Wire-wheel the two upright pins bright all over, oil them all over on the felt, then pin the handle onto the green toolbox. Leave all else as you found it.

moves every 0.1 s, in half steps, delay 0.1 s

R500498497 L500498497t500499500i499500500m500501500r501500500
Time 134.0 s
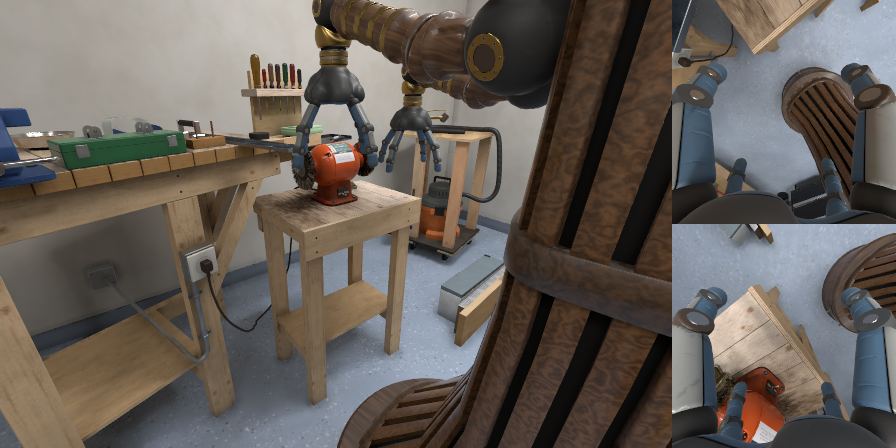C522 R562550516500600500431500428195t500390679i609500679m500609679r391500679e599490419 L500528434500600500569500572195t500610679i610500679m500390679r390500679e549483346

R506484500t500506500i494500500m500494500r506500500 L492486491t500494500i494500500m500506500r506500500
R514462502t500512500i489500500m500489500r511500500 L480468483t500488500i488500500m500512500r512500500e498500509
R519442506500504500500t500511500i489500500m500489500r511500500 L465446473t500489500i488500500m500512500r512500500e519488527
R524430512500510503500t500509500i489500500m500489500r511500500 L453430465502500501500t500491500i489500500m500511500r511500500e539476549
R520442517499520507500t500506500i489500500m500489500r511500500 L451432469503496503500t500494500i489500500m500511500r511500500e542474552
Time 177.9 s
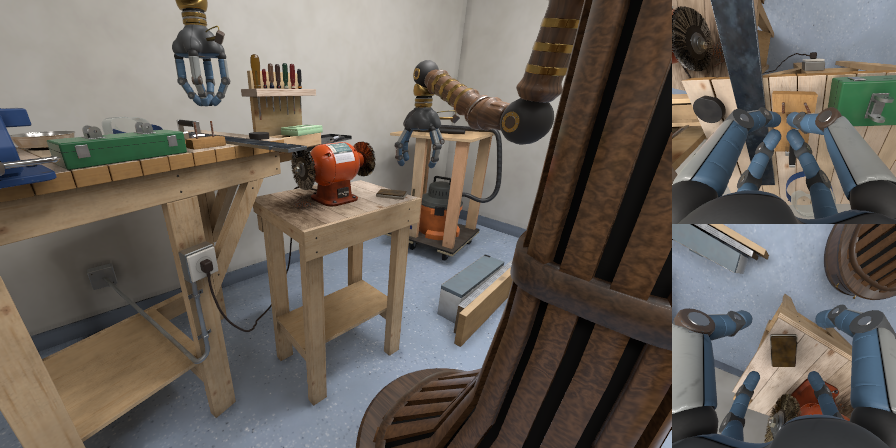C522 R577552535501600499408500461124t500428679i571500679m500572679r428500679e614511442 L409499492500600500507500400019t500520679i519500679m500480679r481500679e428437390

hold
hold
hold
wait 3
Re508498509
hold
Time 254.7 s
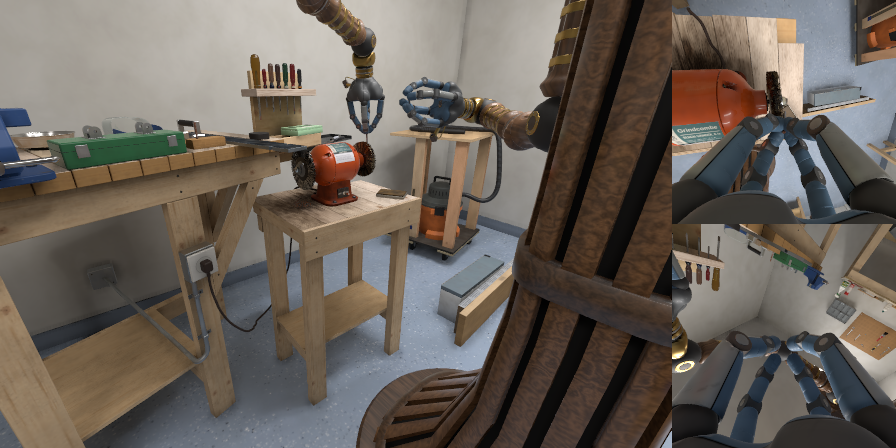C522 R554500494405486471532464412021t500480679i519500679m500520679r480500679e611511410 L530526553509597523517476596000t500509678i509500679m500490678r491500678e480430446

Lt504474481
Lt504474481
Lt504474481
Lt504474481
Lt504474481
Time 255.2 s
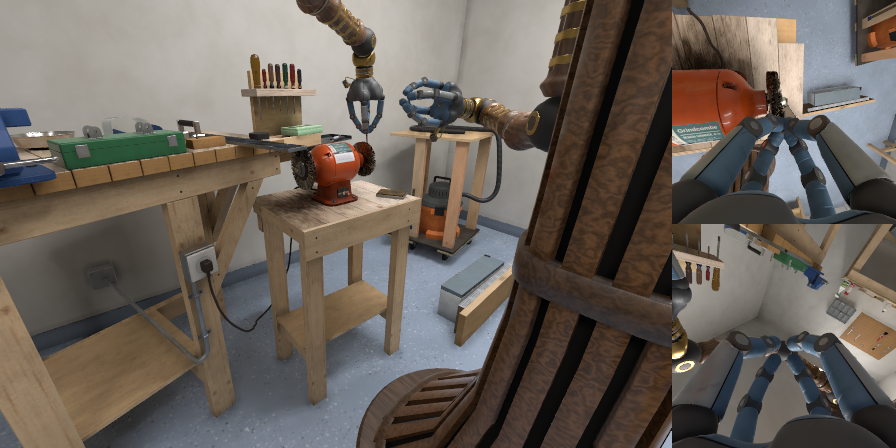C522 R554500494405486471532464412021t500480679i519500679m500520679r480500679e611511410 L530526553509597523517476596000t500509678i509500679m500490678r491500678e480430446

Lt504474481
Lt504474481
L500500497t504474481
L498508499t504474481
L498514499500488497500t504474481e513522500
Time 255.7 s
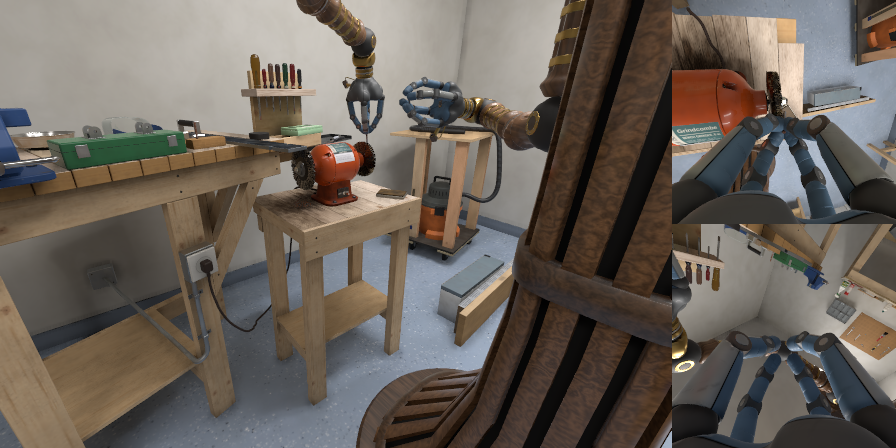C522 R554500494405486471532464412021t500480679i519500679m500520679r480500679e611511410 L530526554509597523517476596000t500509678i509500679m500490678r491500678e481430446

L501508498495450488500t504474481e516556487
L500500497493416481500t504474481e522586477
L497500495493406478500t504474481e521574478
L497500495493406478500t504474481
L498500496491408479500t504474481
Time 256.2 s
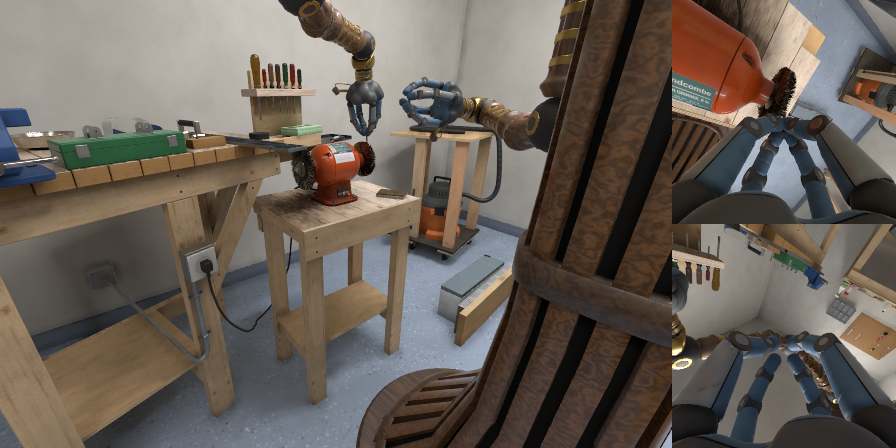C522 R554500494405486471532464412021t500480679i519500679m500520679r480500679e611511410 L530528554510597523454484587000t500509678i509500679m500490678r491500678e484444442

L500498497493408481500t504474481
L500498497493408481500t504474481
L500498497491408479500t504474481e514510499
L498498496491406479500t504474481
L498498496493406478500t504474481
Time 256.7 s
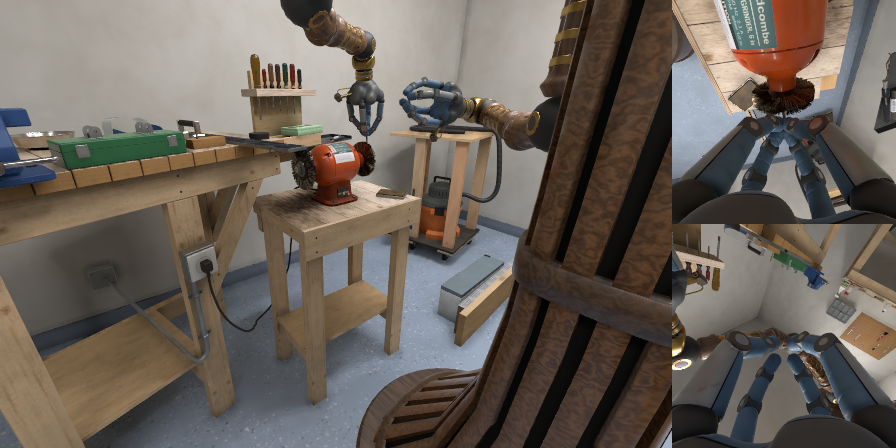C522 R554500494405486471532464412021t500480679i519500679m500520679r480500679e611511410 L530528554509597523401507509000t500509678i509500679m500490678r491500678e487451440

L501500496493406478500t504474481
L498498496491404477500t504474481e513510500
L498498496491404477500t504474481
L498498499491406479500t504474481
L500498497491406479500t504474481
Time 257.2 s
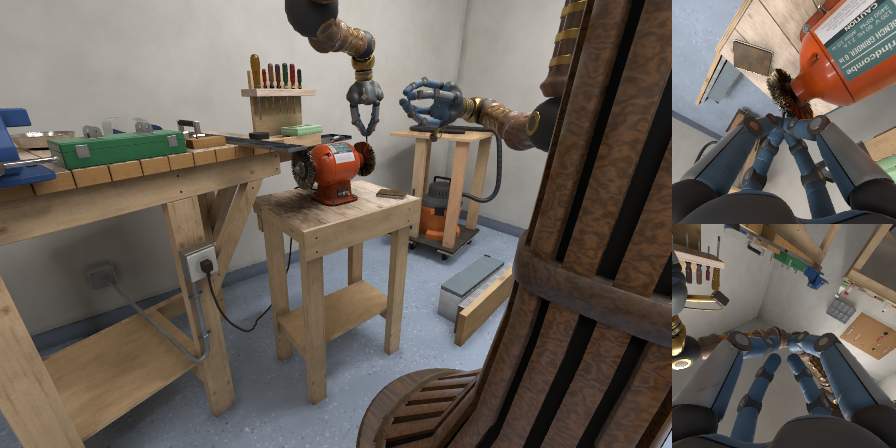C522 R554500494405486471532464412021t500480679i519500679m500520679r480500679e611511410 L530528554509597523429523433000t500509678i509500679m500490678r491500678e489455438

L498498496493412481500t504474481
L498498496496446489500t504474481
L498498496498482496500t504474481i455498458
Lt504474481
Lt504474481
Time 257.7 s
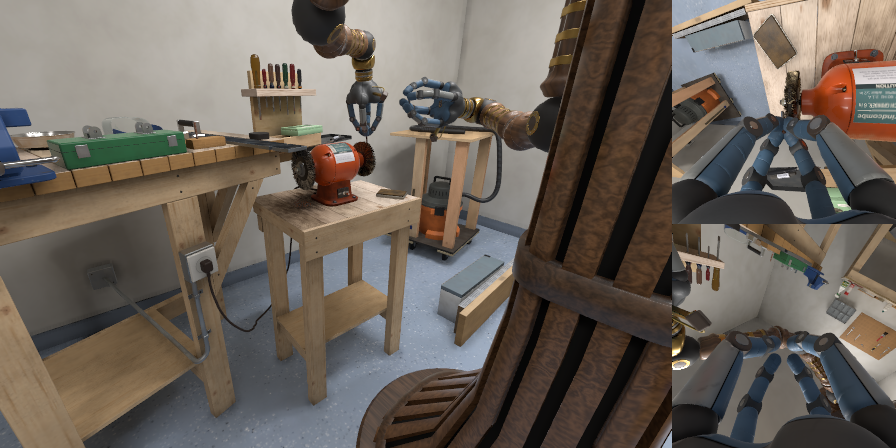C522 R554500494405486471532464412021t500480679i519500679m500520679r480500679e611511410 L530528554509597523475525406000t500509678i509500679m500490678r491500678e493458437

Lt504474481
Lt504474481
Lt504474481
Lt504474481
Lt504474481
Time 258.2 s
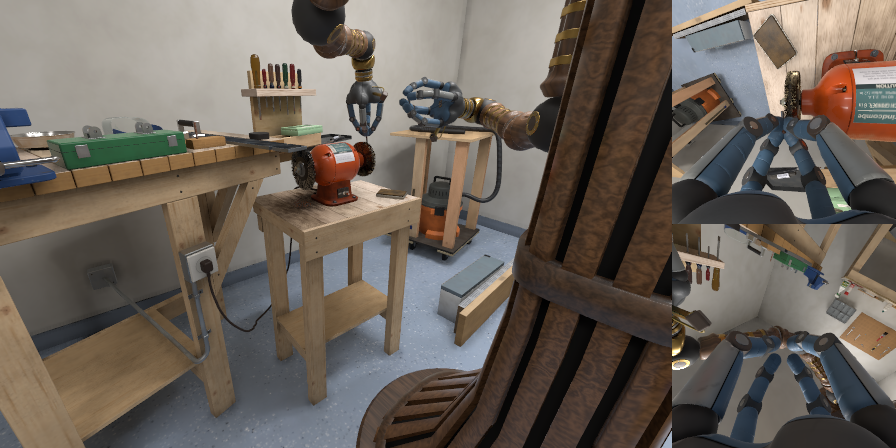C522 R554500494405486471532464412021t500480679i519500679m500520679r480500679e611511410 L530528554509597523475525406000t500509678i509500679m500490678r491500678e493458437

L500498497498486499500t504474481
L500498497496448489500t504474481e509500502
L501498496493418481500t504474481m500540466
L498496496491408479500t504474481
L498498496491406479500t504474481
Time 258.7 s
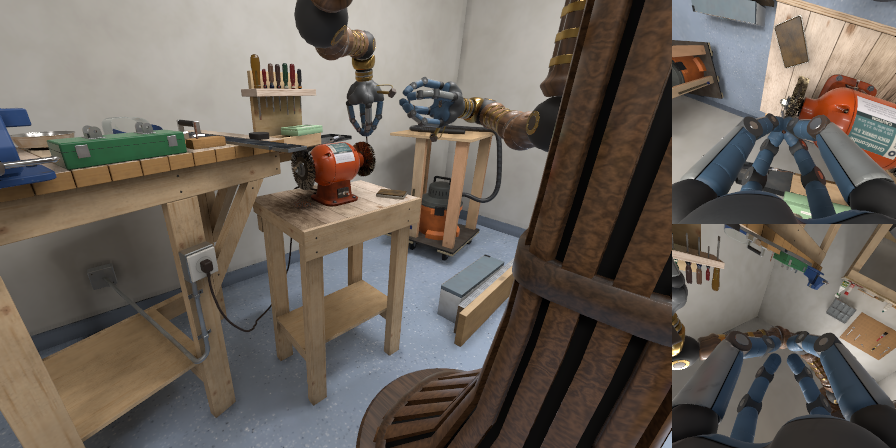C522 R554500494405486471532464412021t500480679i519500679m500520679r480500679e611511410 L530528554509597523521521404000t500509678i509500679m500490678r491500678e494460437

L498500496493404478500t504474481
L500498497493404478500t504474481e517510499
L498498496491406479500t504474481
L498498496491406479500t504474481
L500498497493406478500t504474481
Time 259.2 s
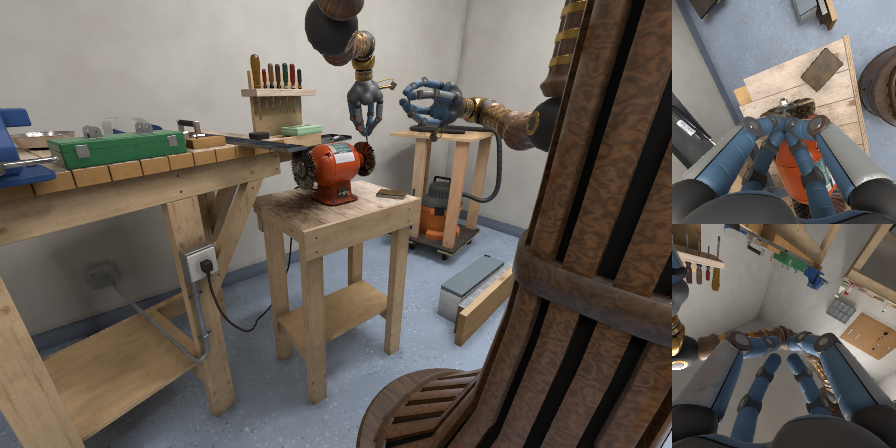C522 R554500494405486471532464412021t500480679i519500679m500520679r480500679e611511410 L530528554509597523591501459000t500509678i509500678m500490678r491500678e499464436

L500498497493406478500t504474481
L501498496491404479500t504474481e517504501
L500496497491404479500t504474481
L498496499491406479500t504474481
L498500496495428485500t504474481
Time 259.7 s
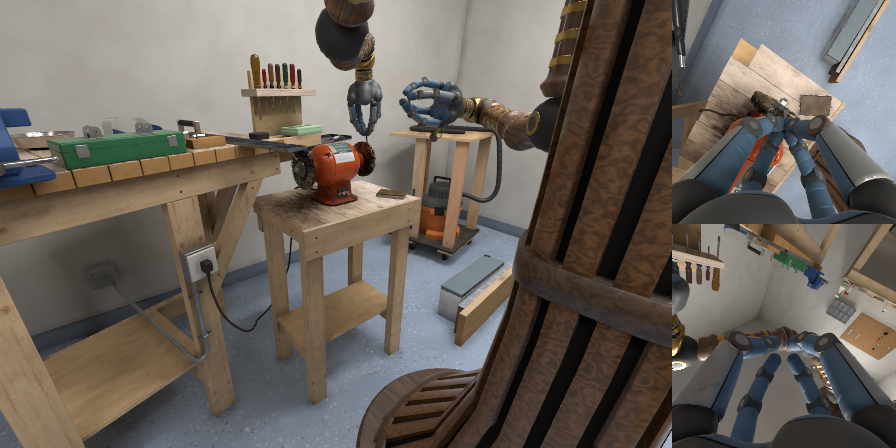C522 R554500494405486471532464412021t500480679i519500679m500520679r480500679e611511410 L530528554509597523585480548000t500509678i509500678m500490678r491500678e504467435

L500500494500466494500t504474481
L500498497500492500500t504474481
Lt504474481
Lt504474481
Lt504474481
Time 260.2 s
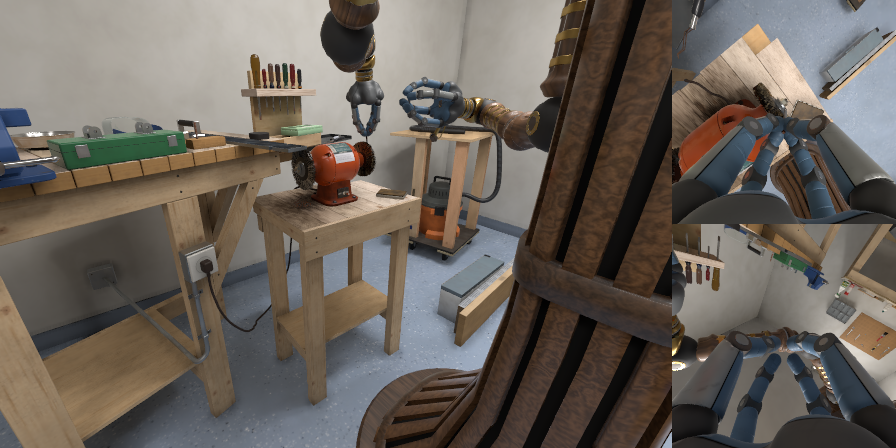C522 R554500494405486471532464412021t500480679i519500679m500520679r480500679e611511410 L530528554509597523570478568000t500509678i509500679m500490678r491500678e507468435

Lt504474481
Lt504474481
Lt504474481
Lt504474481
Lt504474481
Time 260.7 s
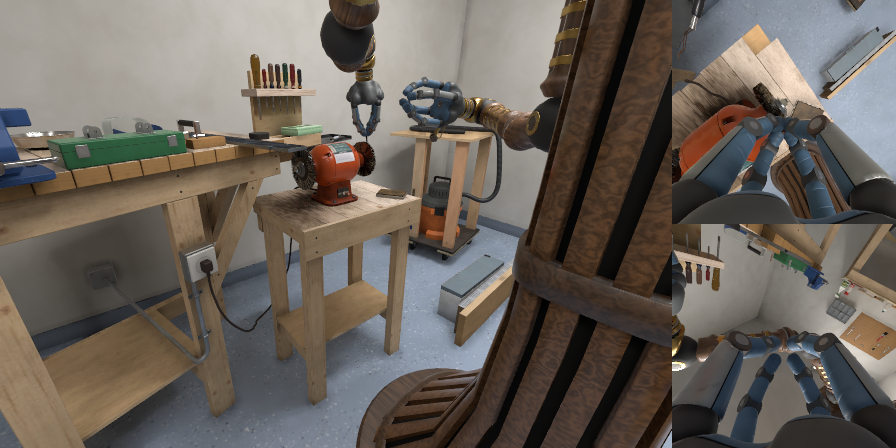C522 R554500494405486471532464412021t500480679i519500679m500520679r480500679e611511410 L530528554509597523570478567000t500509678i509500679m500490678r491500678e507468435

Lt504474481
Lt504474481
Lt504474481
Lt504474481m499541465
Lt504474481
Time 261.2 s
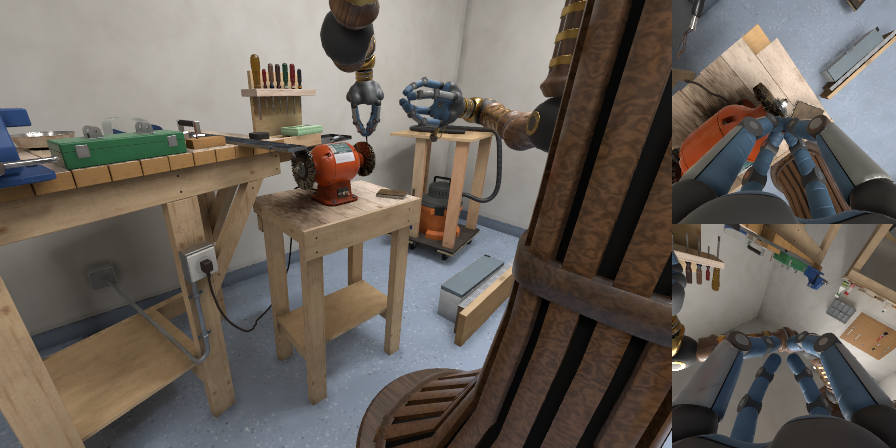C522 R554500494405486471532464412021t500480679i519500679m500520679r480500679e611511410 L530528554509597523570478567000t500509678i509500679m500490678r491500678e507468435

Lt504474481
Lt504474481
Lt504474481
Lt504474481
Lt504474481
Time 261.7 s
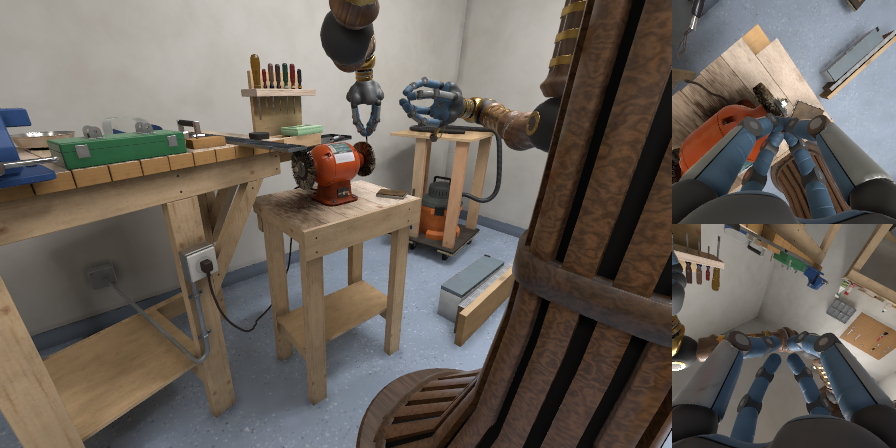C522 R554500494405486471532464412021t500480679i519500679m500520679r480500679e611511410 L530528554509597523570478567000t500509678i509500679m500490678r491500678e507468435

Lt504474481
Lt504474481
Lt504474481
Lt504474481
Lt504474481
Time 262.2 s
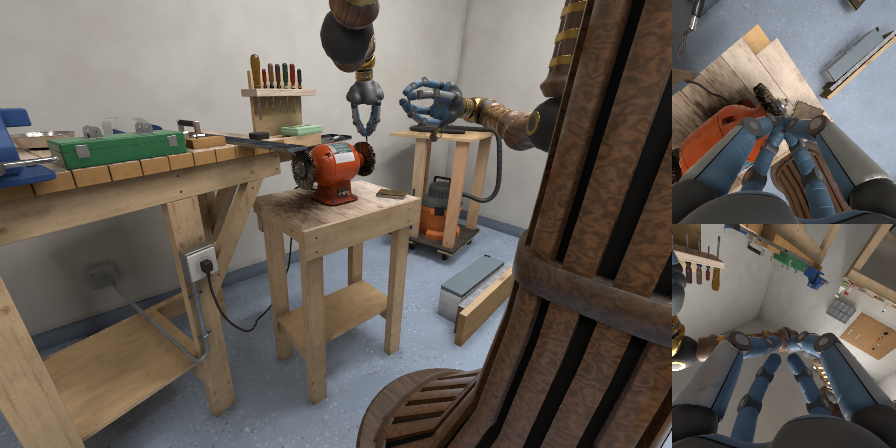C522 R554500494405486471532464412021t500480679i519500679m500520679r480500679e611511410 L530528554509597523570478567000t500509678i509500679m500490678r491500678e507468435

Lt504474481
Lt504474481
Lt504474481
Lt504474481r544500459
Lt504474481
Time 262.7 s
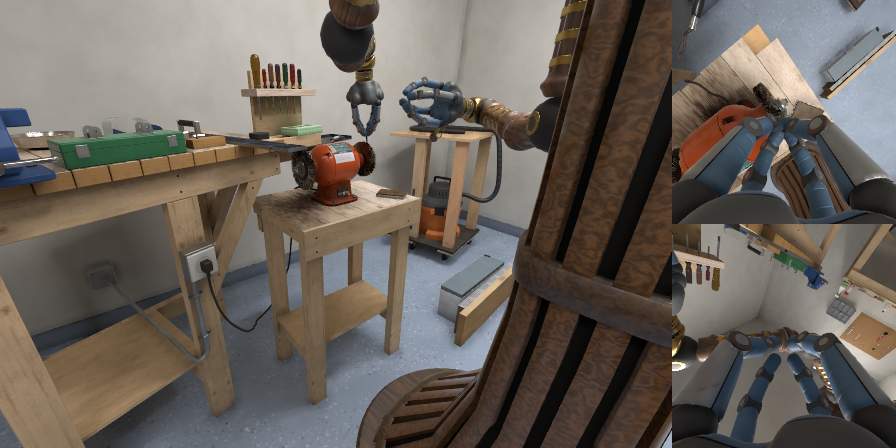C522 R554500494405486471532464412021t500480679i519500679m500520679r480500679e611511410 L530528554509597523570478567000t500509678i509500679m500490678r491500678e507468435

L500496494t504474481
L498488493t504474481
L496476492502502501500t504474481
L496478492504534508500t504474481
L500490494506574518500t504474481
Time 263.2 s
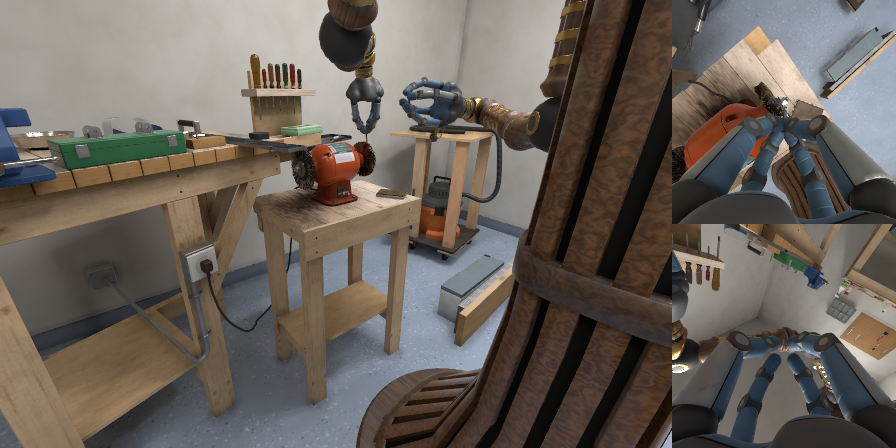C522 R554500494405486471532464412021t500480679i519500679m500520679r480500679e611511410 L530525553508597524574478564000t500509678i509500679m500490678r491500678e506469434

L500498497507594522500t504474481e475480511
L500498497509598523500t504474481
L500498497509598523500t504474481
L500498497507598522500t503474481
L498496496507598522500t503474481e478476510
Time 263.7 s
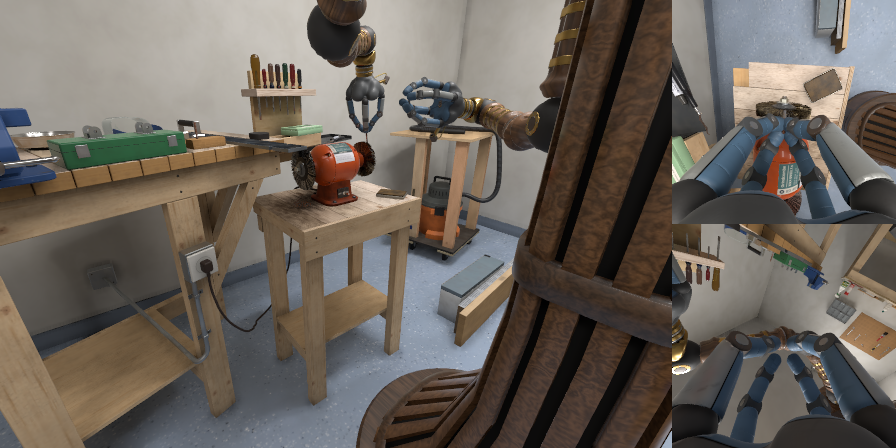C522 R554500494405486471532464412021t500480679i519500679m500520679r480500679e611511410 L530525553508597524598497479000t500509678i509500679m500490678r491500678e500466435

L498498496509596523500t503474481r544501459
L498498496509594523500t503474481
L498498496507594522500t503474481
L500496497507594522500t503474482
L497498497507594522500t503474482e482474511
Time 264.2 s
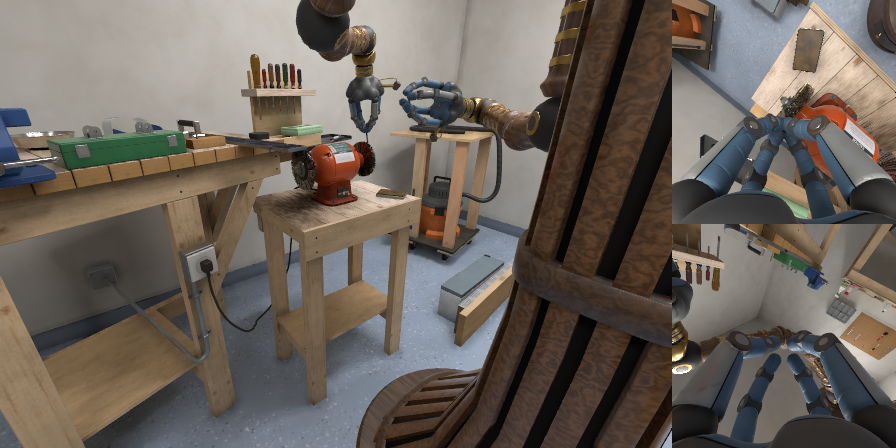C522 R554500494405486471532464412021t500480679i519500679m500520679r480500679e611511410 L530525553509597524541518410000t500509678i509500678m500490678r491500678e495462436

L497498497507594522500t503474482
L498498496509594523500t503474481
L498496496509594523500t503474481
L498496496507594522500t503474481e487474512
L500498497507594522500t503474481
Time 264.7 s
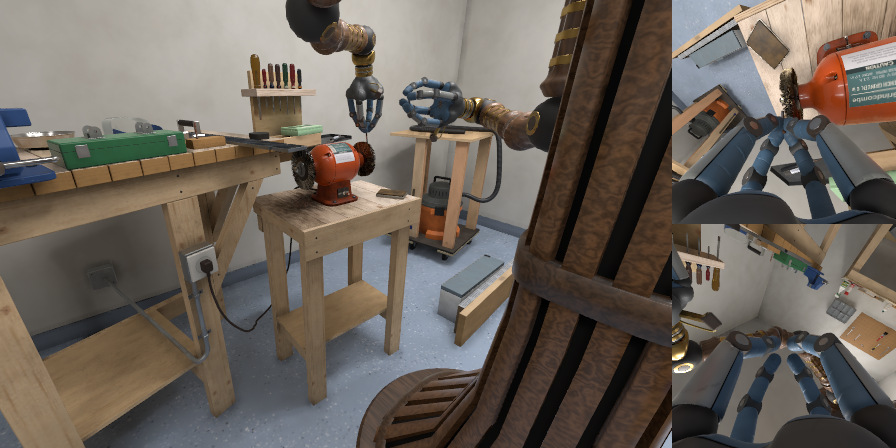C522 R554500494405486471532464412021t500480679i519500679m500520679r480500679e611511410 L530525553509597524450525417000t500509678i509500678m500491678r491500678e490457437

L500498497509594523500t503474481i455499459
L500498497509594523500t503474481
L498496496509592523500t503473481e488474511
L498496496507592522500t503473481
L500496497507594522500t503473481
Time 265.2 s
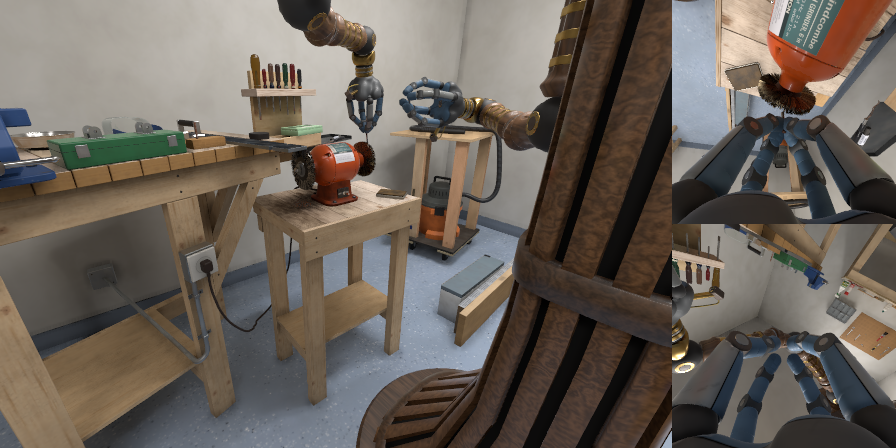C522 R554500494405486471532464412021t500480679i519500679m500520679r480500679e611511410 L530525553509597524401511491000t500509678i509500679m500491678r491500678e485451439

L500498497509594523500t503473480m500540465
L498498496509594523500t503473480
L498496496509594523500t503473480e494476510
L498498496509594523500t503473480
L500496497507594522500t503473480m500540466
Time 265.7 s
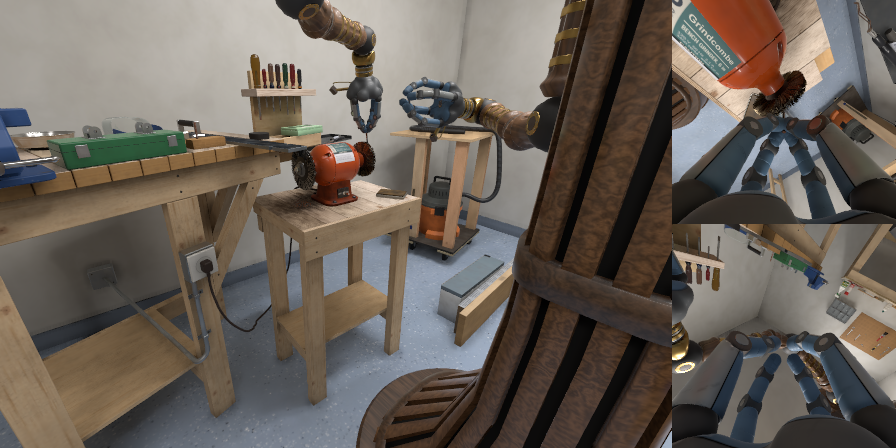C522 R554500494405486471532464412021t500480679i519500679m500520679r480500679e611511410 L530525553509597524433488573000t500509678i509500679m500491678r491500678e483446441

L501498496507594522500t503473480
L500496497509594523500t503473480e493460515
L500500497507582519500t503473480e492440522
L499510502504544511500t503473480
L500520503502512504500t503473480
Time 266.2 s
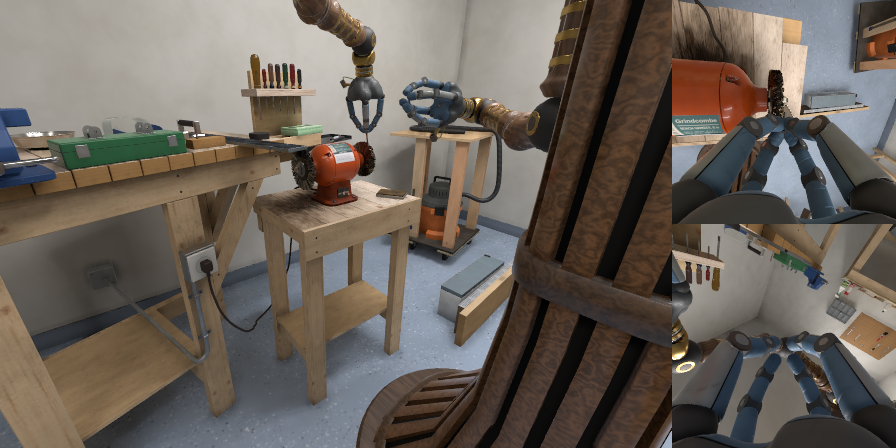C522 R554500494405486471532464412021t500480679i519500679m500520679r480500679e611511410 L530525553509597523511476596000t500509678i509500679m500491678r491500678e480437444

L503526503t503473480
L502520504500488497500t503473480
L503510500496452489500t503473480e525542492
L500502497493418481500t503473480r544500459e520550486
L498500493493406478500t503473480
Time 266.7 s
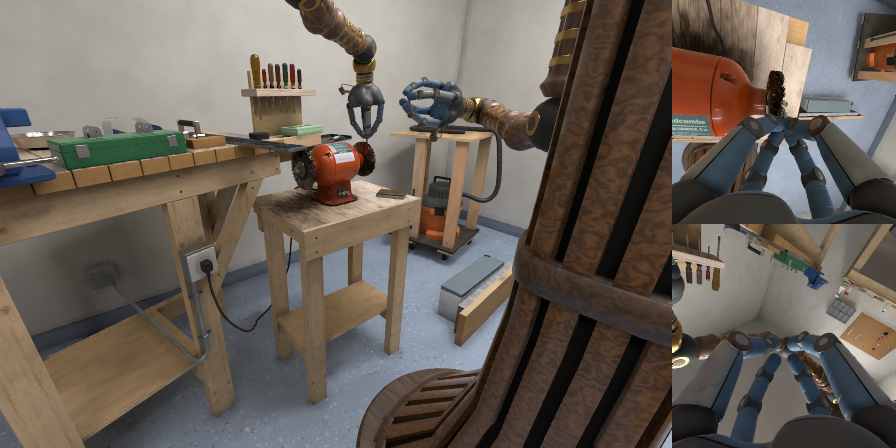C522 R554500494405486471532464412021t500480679i519500679m500520679r480500679e611511410 L531531555509597523488478597000t500509678i509500679m500491678r491500678e485441444

L498498496493406478500t503473480
L500498497493406478500t503473480
L501500496491406479500t503473480
L500498497491406479500t503473480e513506500
L500498497493408478500t503473480
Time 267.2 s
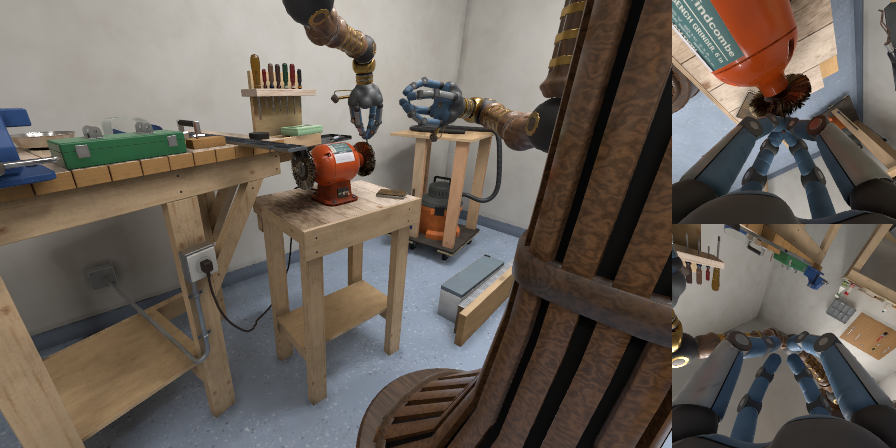C522 R554500494405486471532464412021t500480679i519500679m500520679r480500679e611511410 L531531555509597523413496549000t500509678i509500679m500491678r491500678e487449441

L498496496493408478500t503473480
L500498494493406478500t503473480
L500498497491406479500t503473480
L500498497491408479500t503473480e516508500
L500498497493406478500t503473480
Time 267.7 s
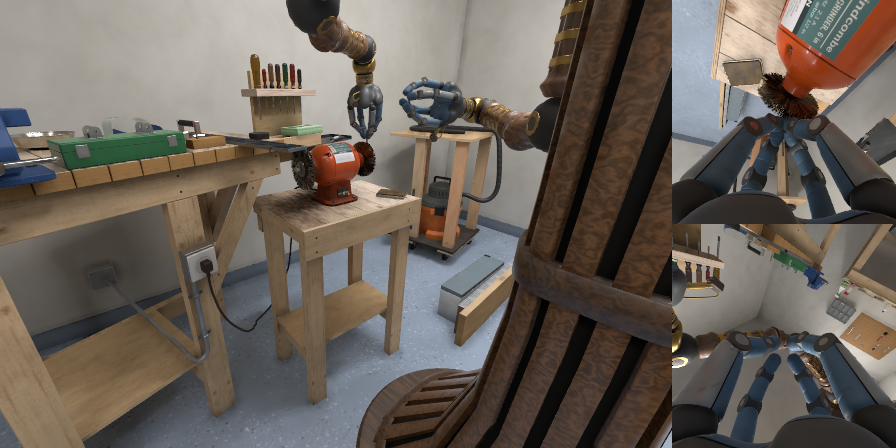C522 R554500494405486471532464412021t500480679i519500679m500520679r480500679e611511410 L531531555509597523409517462000t500509678i509500679m500491678r491500678e490453440

L498498496493406478500t503473480
L498498496493408478500t503473480
L498498496493406478500t503473480e516510500
L500500497491406479500t503473480
L498498499491408479500t503473480
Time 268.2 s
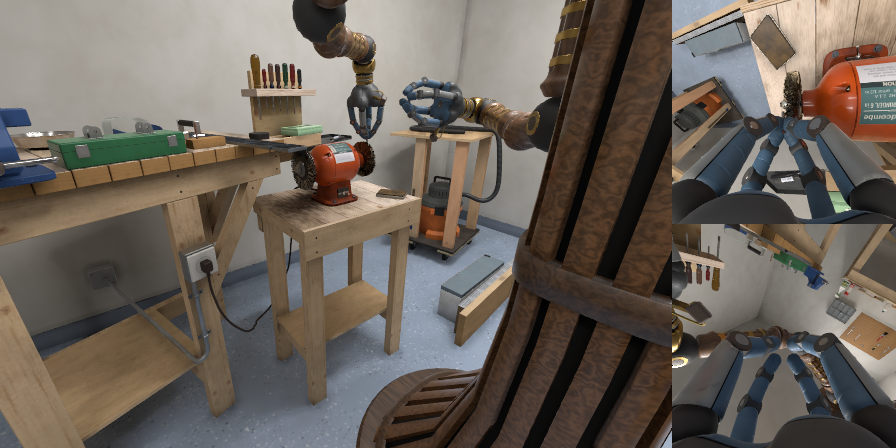C522 R554500494405486471532464412021t500480679i519500679m500520679r480500679e611511410 L531531555509597523480525405000t500509678i509500679m500491678r491500678e493457438

L498498496493408478500t503473480
L498498496493406478500t503473480
L498498496491406479500t503473480e516508500
L498498496491406479500t503473480
L497496497494406479500t503473480
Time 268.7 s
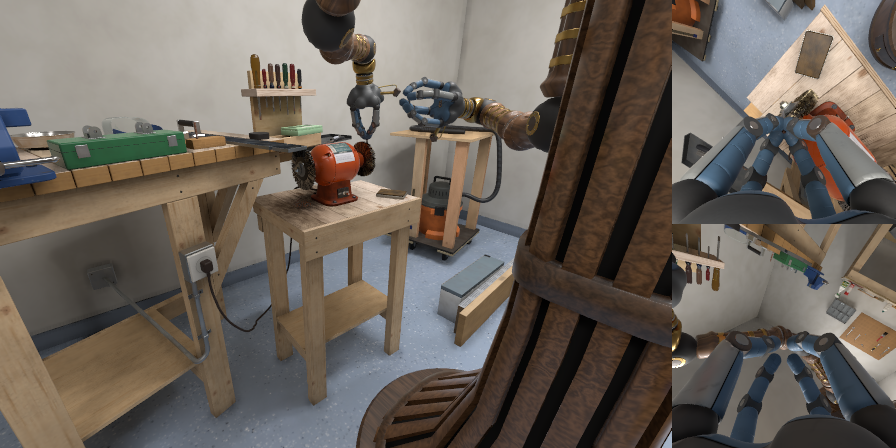C522 R554500494405486471532464412021t500480679i519500679m500520679r480500679e611511410 L531531555509597523566511426000t500509678i509500679m500491678r491500678e498461437

L498498496493406478500t503473480
L500498494493406478500t503473480e517506501
L500498497491404479500t503473480
L498498499491402479500t503473480
L498498496493402478500t503473480
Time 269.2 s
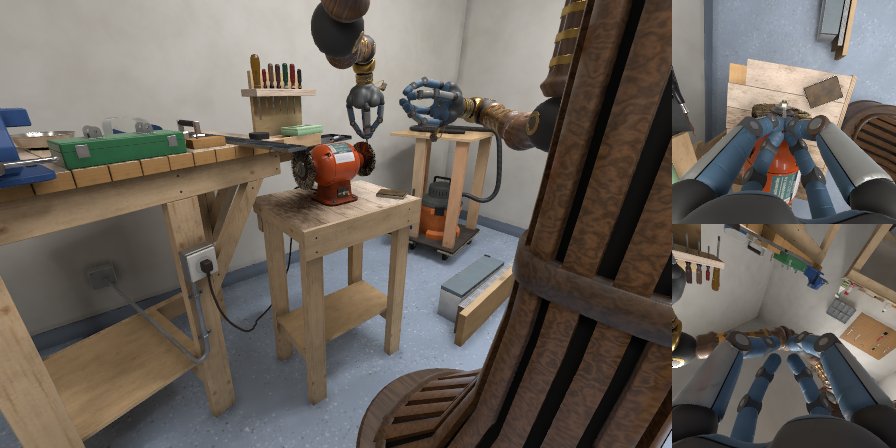C522 R554500494405486471532464412021t500480679i519500679m500520679r480500679e611511410 L531531555509597523597487518000t500509678i509500679m500491678r491500678e504465436

L498498496493402478500t503473480
L500498497493402478500t503473480e517502501
L500498497494418482500t503473480
L498498496496458492500t503473480
Lt503473480
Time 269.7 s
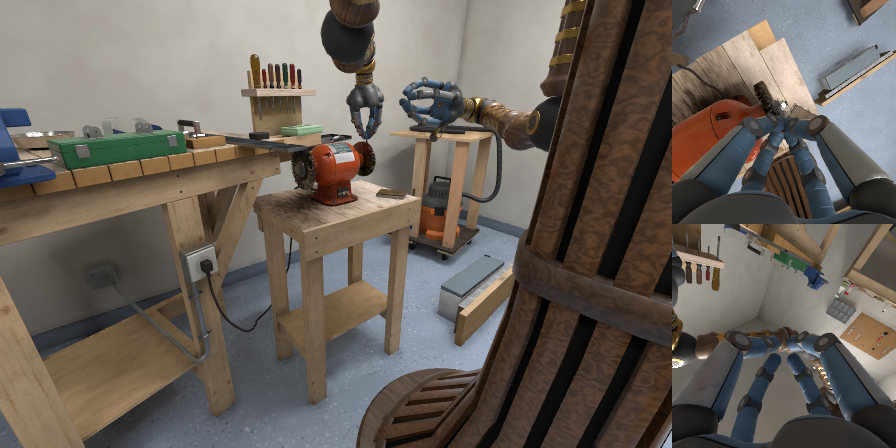C522 R554500494405486471532464412021t500480679i519500679m500520679r480500679e611511410 L531531555509597523556476579000t500509678i509500679m500491678r491500678e507468435

Lt503473479
Lt503473479
L497496497500500500500t503473480
Lt503473480
Lt503473480m499540466
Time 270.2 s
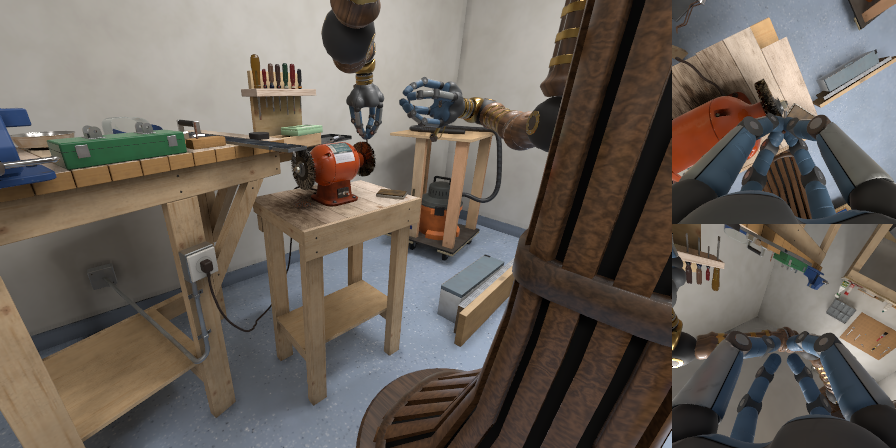C522 R554500494405486471532464412021t500480679i519500679m500520679r480500679e611511410 L531531555509597523554476580000t500509678i509500679m500491678r491500678e508468435

Lt503473480
Lt503473480
Lt503473480r544501459
Lt503473480i456498459
Lt503473480
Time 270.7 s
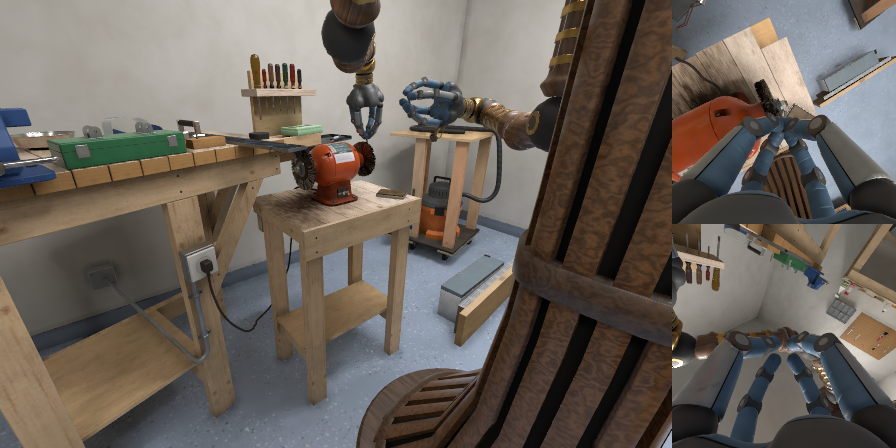C522 R554500494405486471532464412021t500480679i519500679m500520679r480500679e611511410 L531531555509597523554476580000t500509678i509500679m500491678r491500678e508467435

Lt503473480
Lt503473480
Lt503473480
Lt503473480
Lt503473480
